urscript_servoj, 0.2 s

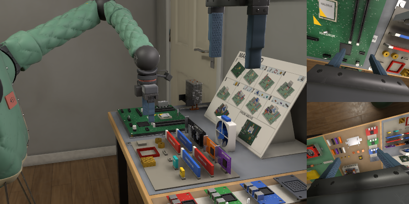R joints 0 112 19 105 -63 101 -158, 576 -591 362, 0 0 -100, 0 100 0, 110. L joints 117 32 -116 124 -77 69 85, 593 32 62, 1 1 -100, 0 -100 -1, 72. Torso joints 500. Base. Camera 324 -1054 435, 25 93 -28, 97 -26 -2
servoj([0.0073, 1.9627, 0.3334, 1.8390, -1.0977, 1.7653, -2.7604]) # right
rq_move(0) # right
servoj([2.0414, 0.5523, -2.0191, 2.1645, -1.3447, 1.2079, 1.4853]) # left
rq_move(87) # left
set_torso([0.500])
set_base([0.000, 0.000, 0.0000])

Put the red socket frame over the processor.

servoj([2.0283, 0.4467, -1.9861, 2.1428, -1.3314, 1.1883, 1.5681]) # left
set_base([0.000, 0.000, 0.0001])
